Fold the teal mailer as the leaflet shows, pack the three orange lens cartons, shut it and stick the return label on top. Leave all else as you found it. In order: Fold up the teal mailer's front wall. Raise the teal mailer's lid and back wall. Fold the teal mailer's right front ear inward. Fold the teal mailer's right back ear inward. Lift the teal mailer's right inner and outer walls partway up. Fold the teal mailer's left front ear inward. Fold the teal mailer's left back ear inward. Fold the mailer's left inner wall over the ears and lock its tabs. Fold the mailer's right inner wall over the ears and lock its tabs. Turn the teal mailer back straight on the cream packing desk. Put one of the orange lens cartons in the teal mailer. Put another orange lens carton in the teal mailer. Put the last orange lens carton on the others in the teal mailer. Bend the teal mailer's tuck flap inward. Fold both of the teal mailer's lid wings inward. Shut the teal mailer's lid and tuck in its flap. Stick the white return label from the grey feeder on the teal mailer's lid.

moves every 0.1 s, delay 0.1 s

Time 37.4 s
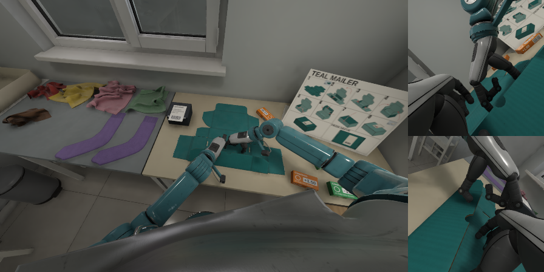C556 R540653330500600501404500529048t515503625i515590625m506544574e608591272 L522644327521589540460545420034t516487609i515420611m506456574e452612237 E487556

Rt502513501
Ri501491501
Rt503512500 Lt497497501
Ri501492500
Rt504511500
Ri501493500 L500504502500502501500t498496501
Rt504510501i501493501 L499500497499505502500e483498510
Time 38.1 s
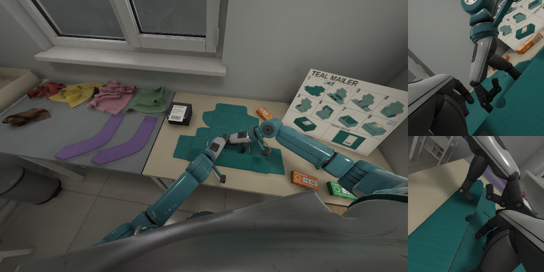C556 R540653330500600501404500529048t515503625i515590625m506544574e608591272 L522644327521589540460545420035t515488609i515420611m506456574e452612237 E487556

L499497490496509503500
Rt504509500 L499495481493513504500
Ri500494501 L500491475491515506500t499499500
Ri500495500 L500487474490515507500
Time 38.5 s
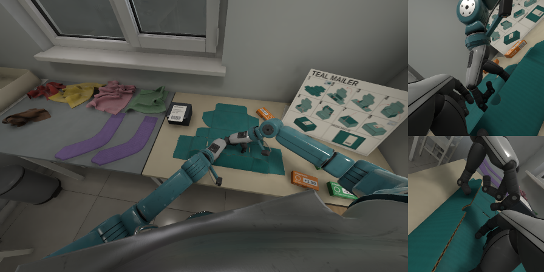C556 R540653330499600501404499529049t516503624i516590626m506544574e608591272 L522641320521592532447538424031t514484610i515420611m506456574e443611241 E487556

Rt504509501i500495501 L501485478491513506500t501501499
Rt504508501i500496501 L501487484493511505500
L501491490496508504500t502501499
Ri499497500 Lt501501500
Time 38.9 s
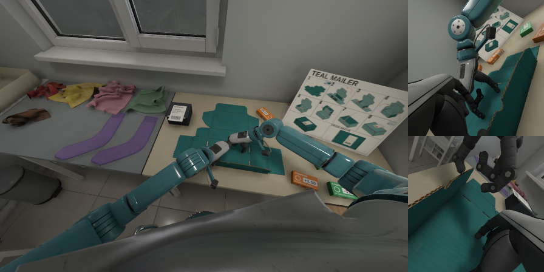C556 R540653330499600501404499529048t516503624i516590626m506544574e608591271 L522635311518597519432526431032t515485609i515420611m506456574e436607249 E487556

Rt503507501 Lt501502500
Ri499498500 L500501500499500500500
Rt504506501 Lt500501500
R503515496t504505501i499500500 L500501502499501500500t500503504i500497504
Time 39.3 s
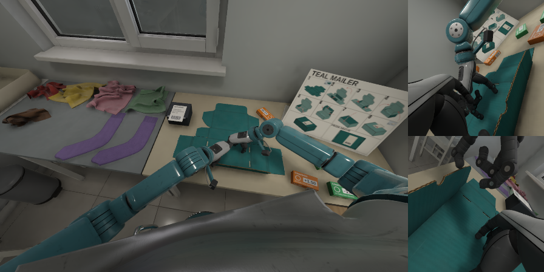C556 R540653330499600501404499528048t515503625i515590626m506544574e608591272 L522635311517597518431525432034t515487609i515420611m506456574e435607249 E487556

R506506499t504503501i500502500 L501499506498504502500t500507511i500491513
R510494502499501500500 L501496510497507503500t500510514i500489514
R515481508500505500500t503499500i500501500 L501492514496511505500t498508510i500493508
R518470514500509500500t499495500i500502500 L501491515495514506500t500504504
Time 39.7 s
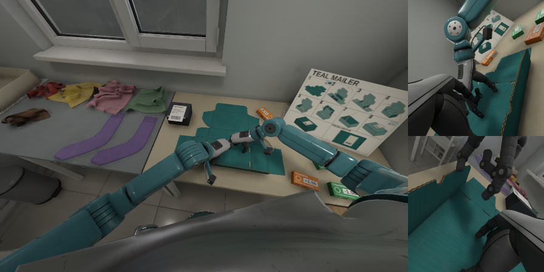C556 R543649331500600500405500531047t519506625i515592626m506544574e611589271 L522633313514598513424519438050t515497623i515408625m506456574e435603256 E487556

R519476516500513500500t497494499 L503493513495516506500t502501501
R519487518499517500500t497495499 L504498510496517505500t502501500
R519494518499519499500 L506501507496518505500t500501500
R519496518499519499500 L507504504496518504500
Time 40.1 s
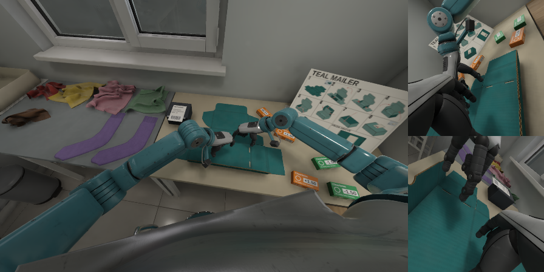C556 R551642338501600498414501551054t516500625i515594626m506544574e614585271 L523632318508600504410509457051t516498624i515408625m506456574e437593268 E487556

R519496517500519499500 L509506501497518503500e512481519
R519497517500519499500 L510508499497518503500e512479519
R518496517500519499500 L509510498497518503500e515479518
R518497517499519499500 L509513498497518503500e519482514
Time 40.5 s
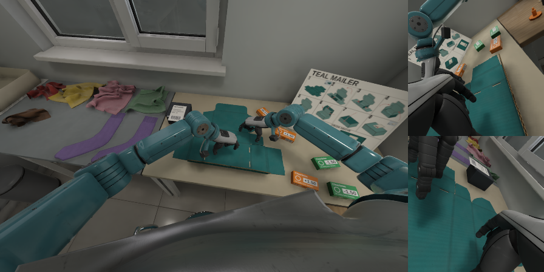C556 R558641344501600498429503571054t516500624i515594626m506544574e615584270 L526634318504600498402503479052t515499624i515408625m506456574e441587274 E487556

R518497517499519499500 L508518496497517502500e522487509
R518497516499518499500 L507523493496515501500e523491505
R514497513500514499500 L504527491496511501500e520495501
R509498509500510499500 L501529491497507500500e517501497
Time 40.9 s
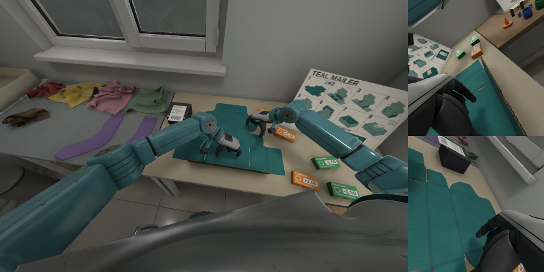C556 R566639351501600495452505588054t516500624i515594626m506544574e614585271 L529644315500600492400500504052t515499624i515408625m506456574e452581279 E487556

R505499505500506499500 L500525488498505500500e510506494
L499519486498504500500
L498510484
L497504483
